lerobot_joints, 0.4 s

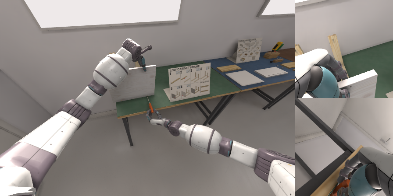R joints 43 41 -75 93 59 11 -116, 672 -22 813, 96 28 -1, -27 92 -29, 11, tips 22 43 153, 35 72 153, 8 76 154. L joints 65 21 -41 88 28 -82 62, 861 53 1107, 11 -33 -94, -95 -30 -1, 12, tips 21 -45 152, 33 -77 154, 9 -78 154. Torso joints 554. Base. Head 2 46. Camera 127 3 1536, 70 3 -72, 4 -100 0
{"right_j1.pos": 43.5, "right_j2.pos": 40.8, "right_j3.pos": -75.2, "right_j4.pos": 92.6, "right_j5.pos": 59.0, "right_j6.pos": 10.9, "right_j7.pos": -115.9, "right_grip.pos": 9, "right_thumb_x.pos": 22.0, "right_thumb_y.pos": 43.1, "right_thumb_z.pos": 152.6, "right_index_x.pos": 34.8, "right_index_y.pos": 71.7, "right_index_z.pos": 153.2, "right_middle_x.pos": 7.6, "right_middle_y.pos": 76.3, "right_middle_z.pos": 154.4, "left_j1.pos": 64.5, "left_j2.pos": 20.7, "left_j3.pos": -40.6, "left_j4.pos": 87.7, "left_j5.pos": 27.7, "left_j6.pos": -81.7, "left_j7.pos": 62.4, "left_grip.pos": 10, "left_thumb_x.pos": 21.5, "left_thumb_y.pos": -45.2, "left_thumb_z.pos": 151.6, "left_index_x.pos": 33.1, "left_index_y.pos": -77.5, "left_index_z.pos": 153.8, "left_middle_x.pos": 8.8, "left_middle_y.pos": -77.7, "left_middle_z.pos": 153.8, "t1.pos": 554.3, "forward.pos": 0.0, "left.pos": 0.0, "turn_left.pos": 0.0, "pan.pos": 2.1, "tilt.pos": 45.9}

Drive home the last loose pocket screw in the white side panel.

{"right_j1.pos": 49.7, "right_j2.pos": 38.3, "right_j3.pos": -88.1, "right_j4.pos": 83.2, "right_j5.pos": 55.9, "right_j6.pos": 39.1, "right_j7.pos": -85.4, "right_grip.pos": 0, "right_thumb_x.pos": 35.3, "right_thumb_y.pos": 72.9, "right_thumb_z.pos": 140.1, "right_index_x.pos": 31.4, "right_index_y.pos": 60.8, "right_index_z.pos": 149.3, "right_middle_x.pos": 7.5, "right_middle_y.pos": 58.1, "right_middle_z.pos": 145.8, "left_j1.pos": 64.3, "left_j2.pos": 20.6, "left_j3.pos": -40.8, "left_j4.pos": 87.5, "left_j5.pos": 27.9, "left_j6.pos": -81.6, "left_j7.pos": 62.3, "left_grip.pos": 0, "left_thumb_x.pos": 21.5, "left_thumb_y.pos": -65.2, "left_thumb_z.pos": 144.4, "left_index_x.pos": 31.0, "left_index_y.pos": -62.4, "left_index_z.pos": 148.9, "left_middle_x.pos": 8.1, "left_middle_y.pos": -64.7, "left_middle_z.pos": 148.8, "t1.pos": 554.0, "forward.pos": 0.0, "left.pos": -0.1, "turn_left.pos": 0.0, "pan.pos": 2.1, "tilt.pos": 45.9}
